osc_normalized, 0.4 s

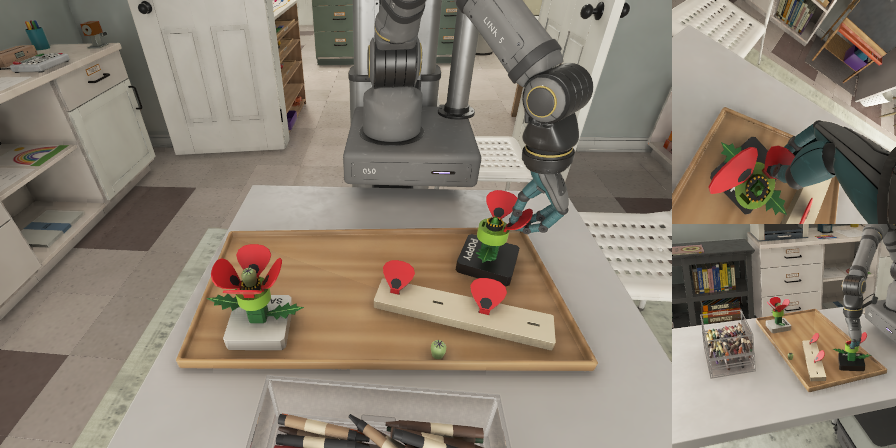R 381 214 115, -19 -48 -86, 26 82 -51, 0, tips 13 35 104, 17 44 105, 3 44 104. Base. Camera 951 7 518, -80 -13 -59, -13 99 -5

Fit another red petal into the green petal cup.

[0.002, -0.003, 0.027, 0.000, 0.000, 0.000, 0.99, -0.012, -0.080, 0.026, 0.004, 0.050, 0.019, -0.002, 0.030, 0.010, 0.000, 0.000, 0.000]
